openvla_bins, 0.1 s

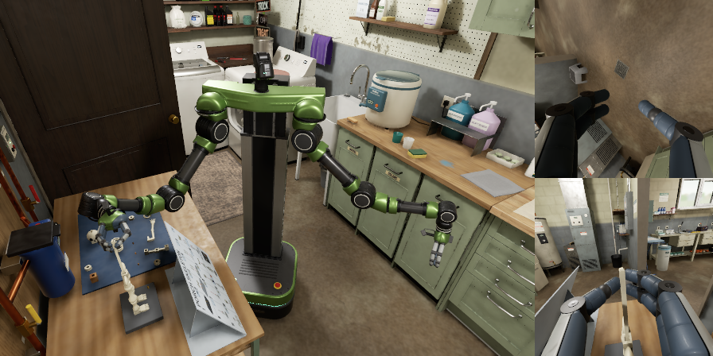R -489 213 972, 38 58 -72, -92 17 -34, 2, tips 0 -11 145, 12 8 146, -12 7 146. L 737 372 1346, -27 96 -5, 54 19 82, 40, tips 0 29 146, 12 -28 147, -12 -28 147. Base. Camera 1069, 2 -83 -55

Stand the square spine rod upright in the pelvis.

128 130 130 128 128 128 0 128 128 128 128 128 128 128 128 128 128 128 128 128 128 128 81 128 128 128 128 128 128 128 128 128 128 128 128
